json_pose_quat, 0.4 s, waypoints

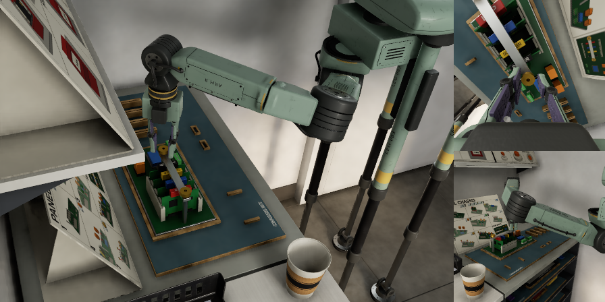R 719 8 135, 0 1 -100, 87 -50 0, 31. Base. Camera 1024 915 932, -36 -68 -64, -91 41 8
{"arm": {"position": [0.719, 0.008, 0.135], "rotation": [0.002, -0.866, -0.499, -0.002], "gripper": 0.031}, "base": [0.000, 0.000, 0.000]}

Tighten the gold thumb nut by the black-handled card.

{"arm": {"position": [0.718, 0.010, 0.136], "rotation": [0.000, -0.527, -0.850, 0.001]}}
